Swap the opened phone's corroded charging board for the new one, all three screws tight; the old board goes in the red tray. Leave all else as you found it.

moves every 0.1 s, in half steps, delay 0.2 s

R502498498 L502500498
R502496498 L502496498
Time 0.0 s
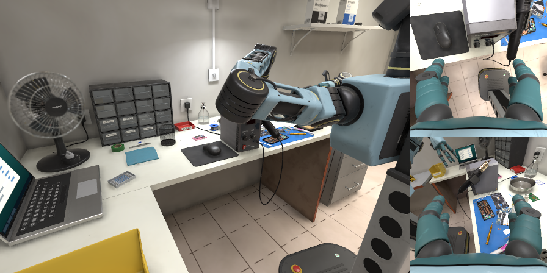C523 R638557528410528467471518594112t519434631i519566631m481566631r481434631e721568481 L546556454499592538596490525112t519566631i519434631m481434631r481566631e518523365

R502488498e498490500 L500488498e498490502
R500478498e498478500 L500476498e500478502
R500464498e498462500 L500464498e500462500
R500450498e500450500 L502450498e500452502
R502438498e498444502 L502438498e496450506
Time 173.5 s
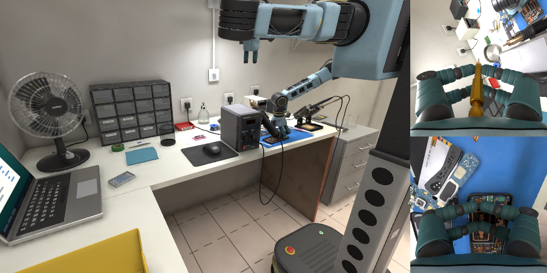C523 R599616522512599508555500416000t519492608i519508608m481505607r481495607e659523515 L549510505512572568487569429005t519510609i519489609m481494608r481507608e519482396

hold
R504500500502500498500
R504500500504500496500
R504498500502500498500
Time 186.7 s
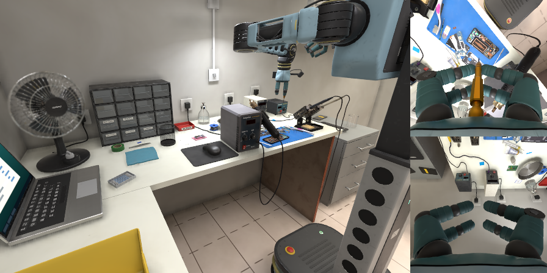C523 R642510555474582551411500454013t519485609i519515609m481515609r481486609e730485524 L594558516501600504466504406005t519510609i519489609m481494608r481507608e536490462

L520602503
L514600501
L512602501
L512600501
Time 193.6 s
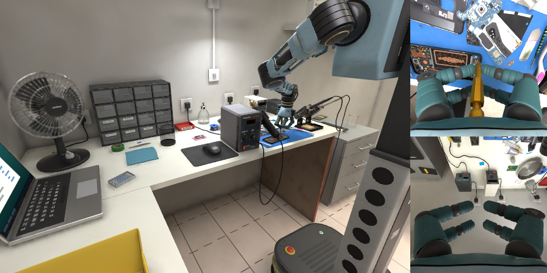C523 R642510555474582551411500454013t519485609i519515609m481515609r481486609e730485524 L607605524500600500568500573004t519510609i519489609m481494607r481506607e564523466

L503502520500346500500
L497504520500348500500
L493504518500348500500
L489502517500346500500
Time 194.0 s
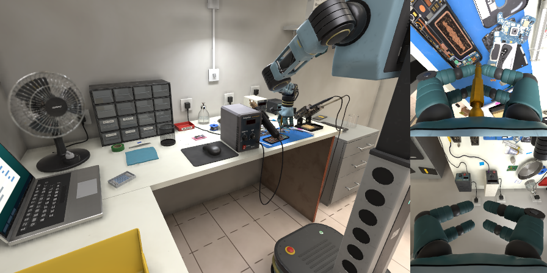C523 R642510555474582551411500454013t519485609i519515609m481515609r481486609e730485524 L608605528500600500492500600004t519510609i519489609m481494607r481506607e569525466

L485502513500346500500
L481502511502346500500
L478502507502346500500
L476504502502346500500
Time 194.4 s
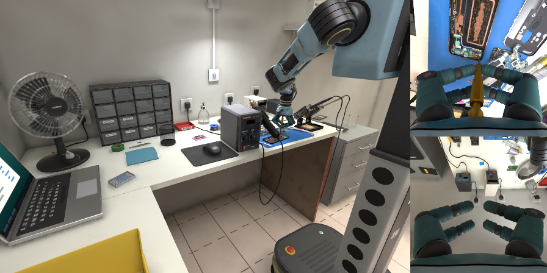C523 R642510555474582551411500454013t519485609i519515609m481515609r481486609e730485524 L606605531500600500415500553004t519510609i519489609m481494607r481506607e573527466

L478504497500354500500e507518486
L484502497500392498500
L490504495
hold
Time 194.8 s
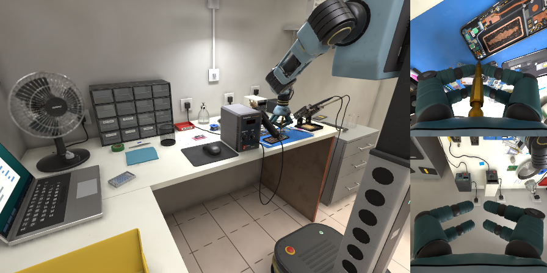C523 R642510555474582551411500454013t519485609i519515609m481515609r481486609e730485524 L603605532500600499402500478004t519510609i519490609m481494607r481506607e574529464

hold
hold
hold
L500502496i500507496r500496497
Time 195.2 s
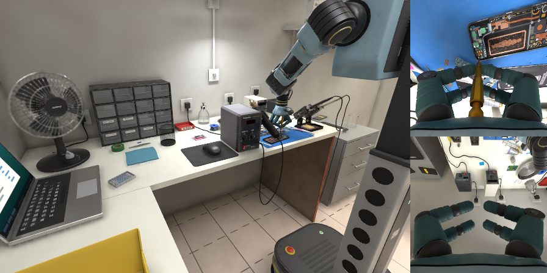C523 R642510555474582551411500454013t519485609i519515609m481515609r481486609e730485524 L602605532500600500405500468004t519510609i519490609m481494607r481506607e573530464

L502500498500506500500t500495497m500504497
L508498497502546500500i500506496m500503498r500497498
L514498497502590500500t500496497
L520496495502628500500i500506496
L522496493500644500500r500497498
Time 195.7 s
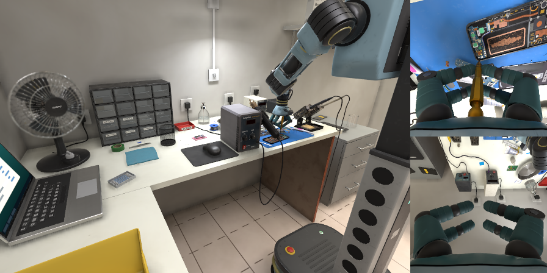C523 R642510555474582551411500454013t519485609i519515609m481515609r481486609e730485524 L603605532500600500402500478004t519510609i519489609m481494608r481506608e573529464

L519494487500650500500m500503498
L517494483500650500500t500496497
L513494481500650500500i500505496
L513494477500650500500
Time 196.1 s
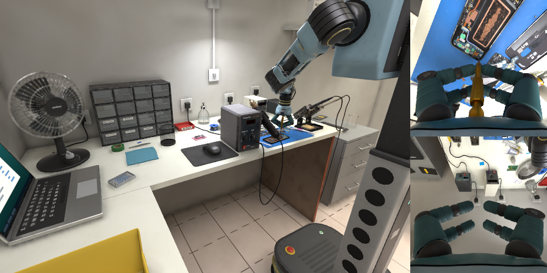C523 R642510555474582551411500454013t519485609i519515609m481515609r481486609e730485524 L606605531500600500421500561005t519510609i519489609m481494608r481506608e572527466

L506494476500652500500
L502494474500652500500
L496496474500652500500
L492496474498652500500
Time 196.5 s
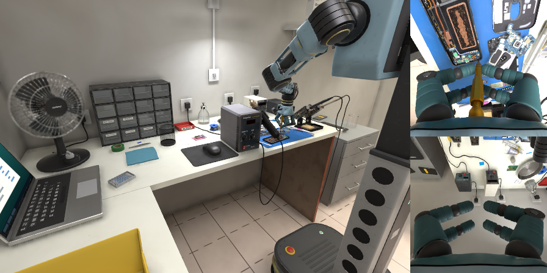C523 R642510555474582551411500454013t519485609i519515609m481515609r481486609e730485524 L608604528500600500481500598005t519510609i519489609m481494608r481506608e569526466

L487496479498652500500
L483496483498652500500
L479496487500652500500
L477498489500652498500e478486501
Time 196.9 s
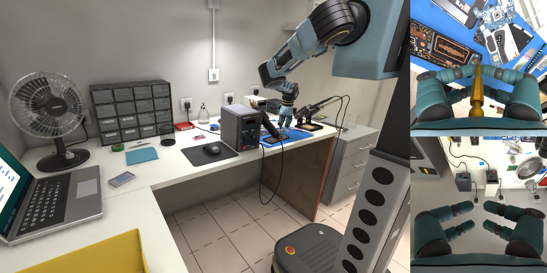C523 R642510555474582551411500454013t519485609i519515609m481515609r481486609e730485524 L606603524499600500568500573005t519510609i519489609m481494608r481506608e563522467

L474500494500652498500
L476500498500652498500
L476500502500650500500
L476500506500650500500
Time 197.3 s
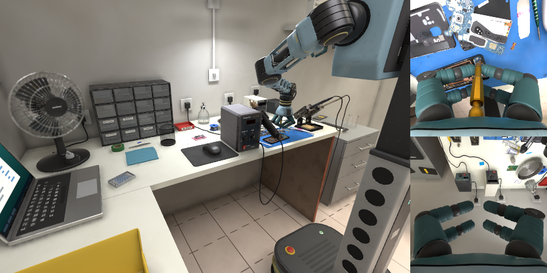C523 R642510555474582551411500454013t519485609i519515609m481515609r481486609e730485524 L603603523500600500600500499005t519510609i519489609m481494608r481506608e560519467

L479502511500650500500
L483502515500652500500
L487502517500652500500
L491500519500652500500
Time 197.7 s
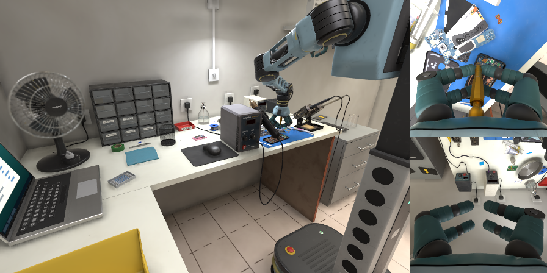C523 R642510555474582551411500454013t519485609i519515609m481515609r481486609e730485524 L600604525500600500567500426005t519510609i519489609m481494608r481506608e559516469

L497500520500652500500
L501500520500644500500
L501500514502606500500
hold
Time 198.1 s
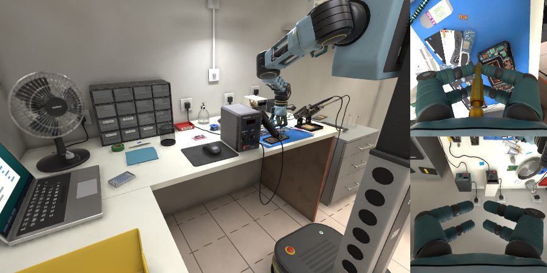C523 R642510555474582551411500454013t519485609i519515609m481515609r481486609e730485524 L599604529500600500491500400005t519510609i519489609m481494608r481506608e562514471

hold
L500500498500508500500
hold
hold
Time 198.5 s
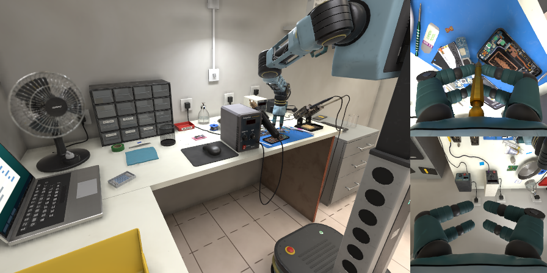C523 R642510555474582551411500454013t519485609i519515609m481515609r481486609e730485524 L599604530500600500465500406005t519510609i519489609m481494608r481506608e563514472

L500498498
hold
hold
hold
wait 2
